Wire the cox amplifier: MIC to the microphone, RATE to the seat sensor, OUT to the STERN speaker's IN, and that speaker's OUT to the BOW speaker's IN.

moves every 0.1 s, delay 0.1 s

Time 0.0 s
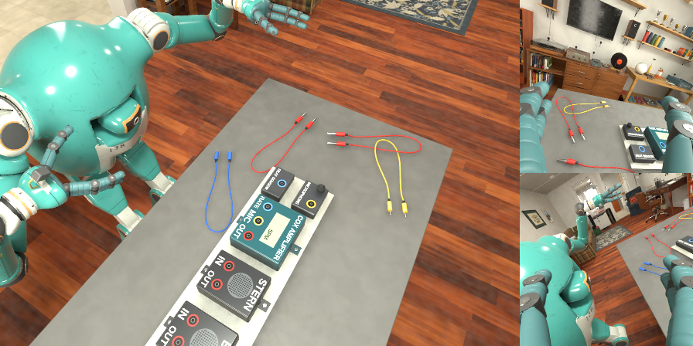C554 R415649366555512583573540445126t500425646i512574647m488574647e351709327 L523633464577507436440474424126t500575645i512426647m488426647e462685548

hold
B500501497
B498503490
B497507481
B495511472
B494514462
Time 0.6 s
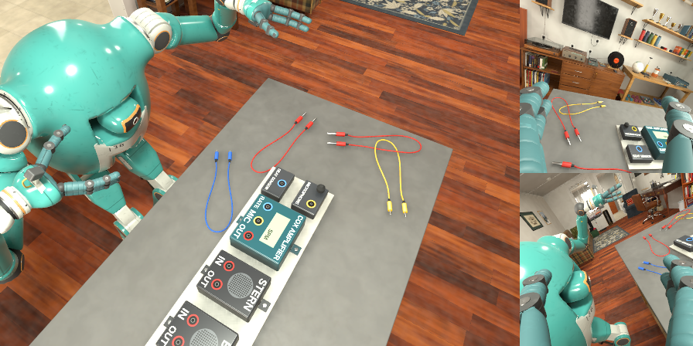C554 R411649367559512580570540441126t500425646i512574647m488574647e345709331 L524633459573507432436474428126t500575645i512426647m488426647e468685546

B493517453
B492520446
B491523440
B490525434
B490527428
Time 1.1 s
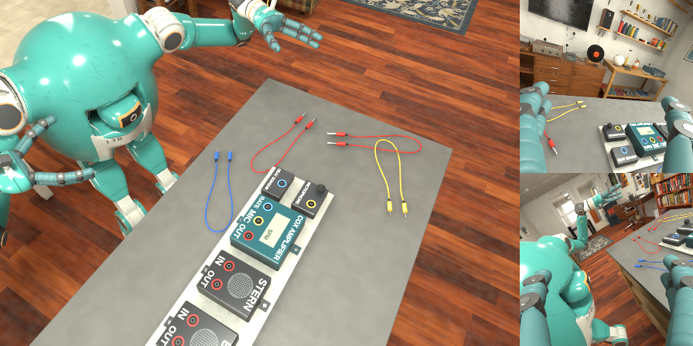C554 R397649373575512565556540428126t500425646i512574647m488574647e325709352 L527633440557507418422474443126t500575645i512426647m488426647e491685536

B490528424
B489529422
B489530421
B489530420
B489529421
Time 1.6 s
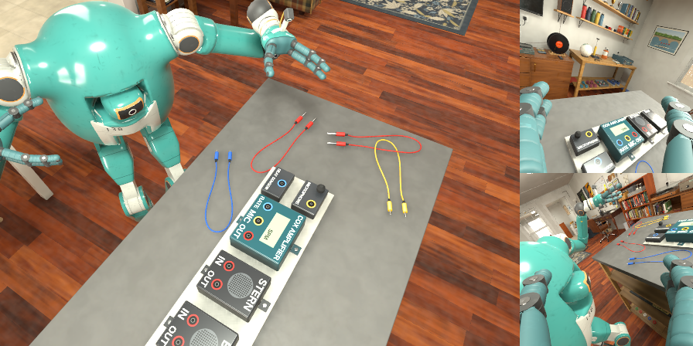C554 R380649386591512540532540414126t500425646i512574647m488574647e305709388 L524633411531507405409474469126t500575645i512426647m488426647e518685514

B489528423
B489528426
B490526431
B491524436
B492521442
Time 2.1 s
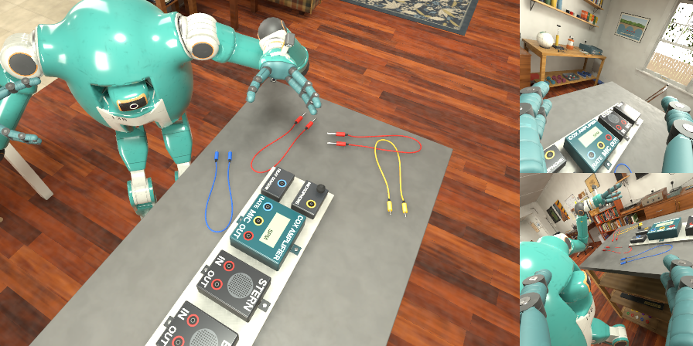C554 R369649403598512514508540409126t500425646i512574647m488574647e297709424 L514633388504507400404474495126t500575645i512426647m488426647e536685488

B492519449
B493516458
B495512466
B496509475
B498506485
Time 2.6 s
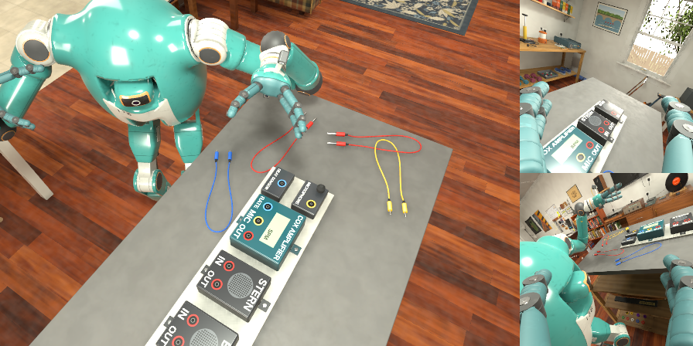C554 R365649412599513499494540408126t500425646i512574647m488574647e297709443 L506633376489507401404474509126t500575645i512426647m488426647e542685473

B499502494
hold
hold
hold
hold
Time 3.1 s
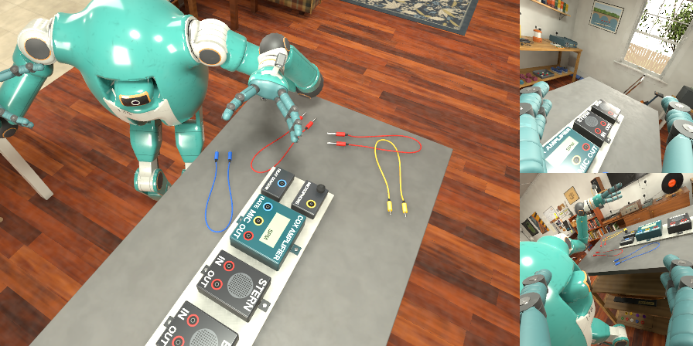C554 R364649413599512498493540409126t500425646i512574647m488574647e297709446 L504633375487507401404474510126t500575645i512426647m488426647e543685470

hold
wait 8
Lt500496500i500504500m500504500
L502501500501500501500t500488500i500512500m500512500
L507504500505499507500t500488500i500512500m500512500
L513507500509498515500t500490500i500511500m500511500
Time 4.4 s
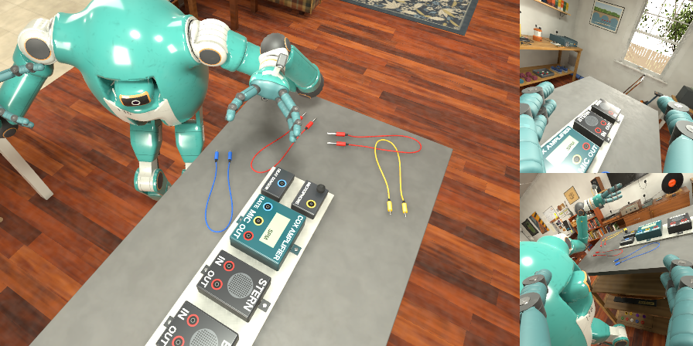C554 R364649413599512498493540409126t500425646i512574647m488574647e297709446 L506634375488510401405469509111t500565646i512436647m488436647e543685471

L521511501514497522500t500493500i500511500m500511500
L528515501518495527500t500494500i500511500m500511500
L533518500519492529500t500495500i500511500m500511500
L536520500519490529500t500494499i500511498m500511498
L537521500519489528500t500493500i500511494m500511494
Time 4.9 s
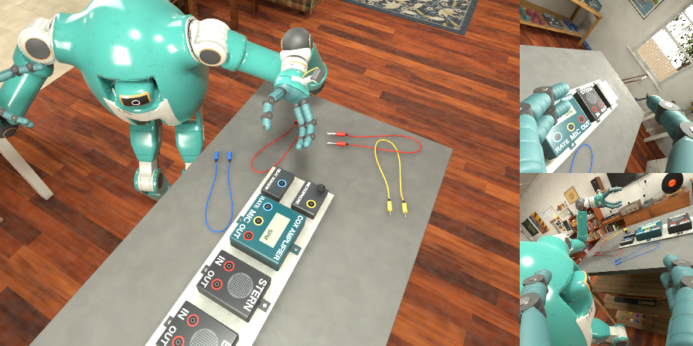C554 R364649413599512498493540409126t500425646i512574647m488574647e297709446 L522643375488535407432429483086t500555646i512452647m488452647e544683471

L538522500520487527500t500492500i500512489m500512489
L538523500520485526500t500491499i500513486m500513486
L538523500519483525500t500491495i500511489m500511489
L539524500519481524500t500491491i500510494m500510494
L539525500519480523500t500491488i500509498m500509498
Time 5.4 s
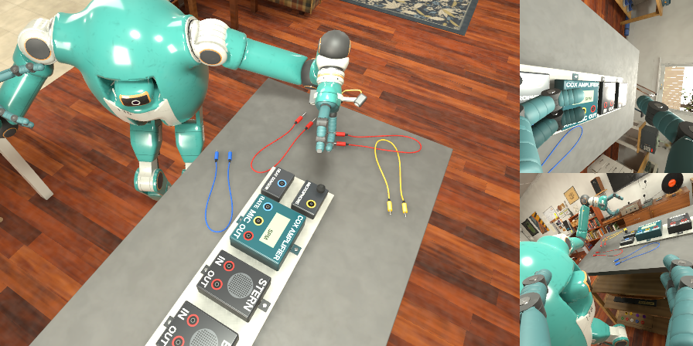C554 R364649413599512498493540409126t500425646i512574647m488574647e297709446 L543656375489561421483421441053t500542641i512471631m488471631e547676471

L539526500518479522500t500488488i500505500m500505500
L539526500518477520500t500490492i500505500m500505500
L539526500519476519500t500492496i500505500m500505500
L539526500519475517500t500494499
L538527499518474516500t500495500
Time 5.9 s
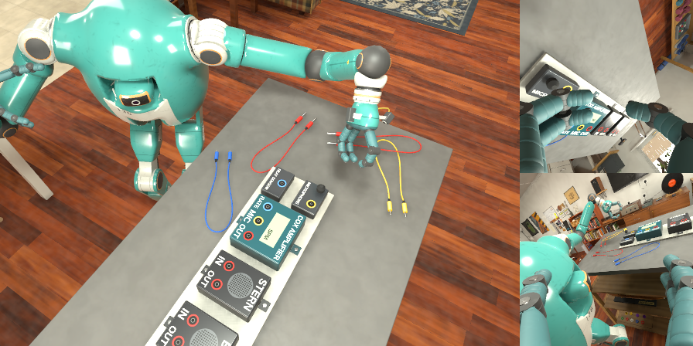C554 R364649413599512498493540409126t500425646i512574647m488574647e297709446 L565671376491582443540451423030t500527629i512480631m488480631e549665468

L537528498517473514500t500497500i500500499m500500499
L535528499517473512500t500494498i500503498m500503498
L532526499515474510500t500497500i500501500m500501500
L526521499512479506500t500497499i500503500m500503500
L519516500509484504500t500491497i500507498m500507498
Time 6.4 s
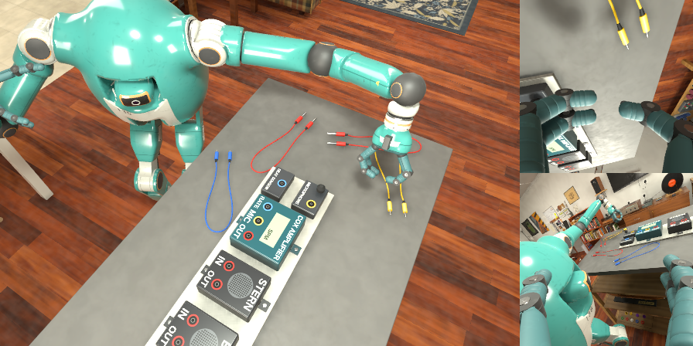C554 R364649413599512498493540409126t500425646i512574647m488574647e297709446 L583685376494594465581484443022t500521629i512482630m488482630e549653457

L515514500508486503500t500498500i500501500m500501500
L514514499507487503500t500500502i500497501m500497501
L514515499508486502500
L515518499509485502500
L514519498509484502500
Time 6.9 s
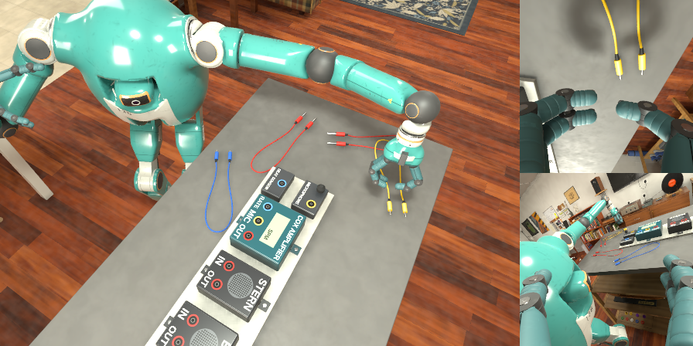C554 R364649413599512498493540409126t500425646i512574647m488574647e297708446 L591694376496598479594496466020t500519630i512482630m488482630e546652444

L511518498508485502500
L506516498505491501500
L503513499502496500500
L502508500501498499500
hold
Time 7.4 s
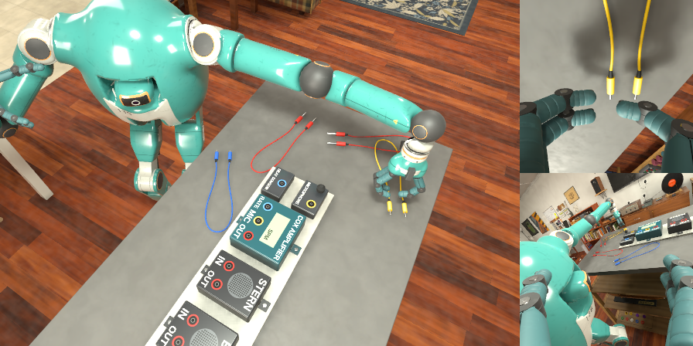C554 R364649413599512498493540409126t500425646i512574647m488574647e297709446 L595701376497599486598500481021t500519630i512481630m488481630e541653434

hold
hold
L501504501500499500500
L502509501500497500500
L502513501500496500500
L502515501500497500500
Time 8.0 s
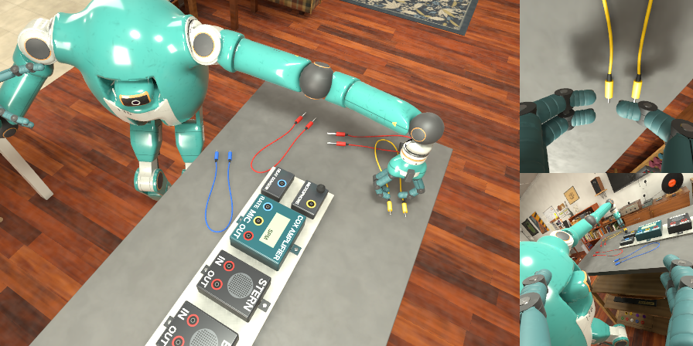C554 R364649413599512498493540409126t500425646i512574647m488574647e297709446 L596704376498599486599500484021t500519630i512481630m488481630e542654434

L501514501500498500500
L500513501
L500511500
L500509500
L498507500
